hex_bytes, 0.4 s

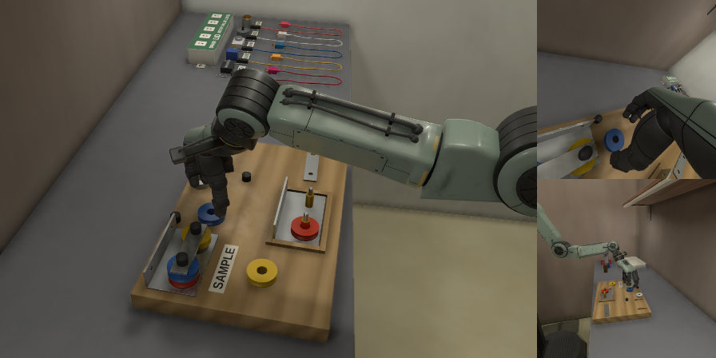R -83 542 644, 1 100 0, -45 1 89, 71, tips 19 11 149, 30 101 150, 9 101 150, -14 49 80. Base. Camera 633, 2 62 78, 100 -3 0

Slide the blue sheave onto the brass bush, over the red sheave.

80680080B807810803612800800800800800800800800800800800800800800800
